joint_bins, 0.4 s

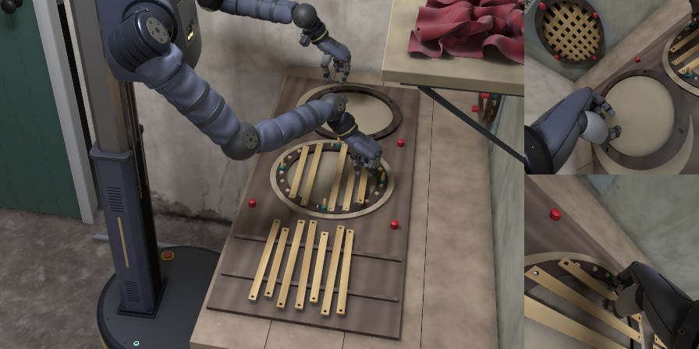R joints 37 -1 -60 63 -5 -71 59, 579 17 45, -1 -14 -99, 100 -5 0, 6, tips 16 32 124, 16 60 126, 6 45 63, -10 43 56, -21 40 52. L joints -6 49 -7 110 35 -57 20, 468 362 124, 0 0 -100, -100 6 0, 12, tips 15 -28 124, 15 -66 126, 6 -44 74, -10 -40 66, -21 -39 60. Torso joints 861. Base. Camera 541 -1525 1285, -12 76 -63, 99 15 -1

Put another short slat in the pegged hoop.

134 129 117 122 134 129 137 0 128 128 128 128 128 128 128 128 128 128 128 128 128 128 128 128 128 128 128 128 128 128 31 128 128 128 128 128 128 128 128 128 128 128 128 128 128 128 128 128 128 128
